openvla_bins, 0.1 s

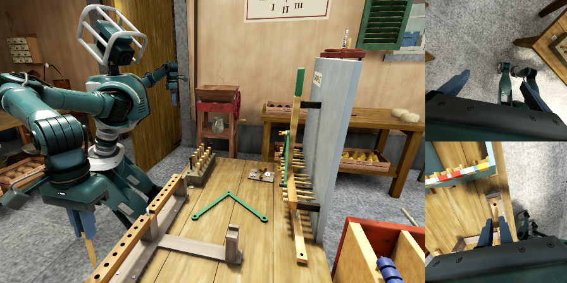R -259 182 451, 1 93 37, -97 -9 24, 14. L -244 -249 1386, 0 93 37, 23 36 -91, 110. Base. Camera 571, -1 -93 -37

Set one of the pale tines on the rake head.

128 130 127 128 128 128 0 128 128 128 128 128 128 255 128 128 128
